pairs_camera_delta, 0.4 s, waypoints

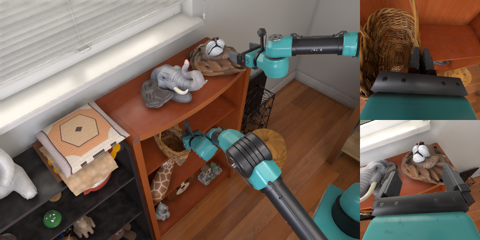R 259 -284 1249, -51 -43 75, 85 -41 34, 94. L 27 66 1453, -43 -32 84, 87 -38 30, 8. Camera 1257, -4 -67 -74

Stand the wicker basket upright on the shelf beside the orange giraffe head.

R: position x=+0 y=+0 z=+0 rotation rx=-0.5 ry=+0.0 rz=-0.6 | L: position x=-48 y=-26 z=+50 rotation rx=+0.1 ry=-0.3 rz=+0.0 grip=-8
